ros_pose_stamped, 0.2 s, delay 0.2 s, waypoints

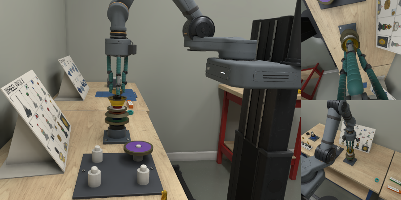R 514 -69 207, 0 0 -100, 84 55 0, 39. Base. Camera 535 909 403, -15 -96 -23, -99 15 4
pose: {position: {x: 0.5137, y: -0.0694, z: 0.2072}, orientation: {x: 0.476, y: 0.880, z: -0.001, w: 0.001}}
gripper: {position: 0.0389}
base: {forward: 0.0000, left: 0.0000, turn_left: 0.000}

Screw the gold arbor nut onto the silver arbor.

pose: {position: {x: 0.5141, y: -0.0699, z: 0.2026}, orientation: {x: 0.476, y: 0.879, z: -0.001, w: 0.001}}
gripper: {position: 0.0260}
base: {forward: 0.0000, left: 0.0007, turn_left: 0.000}
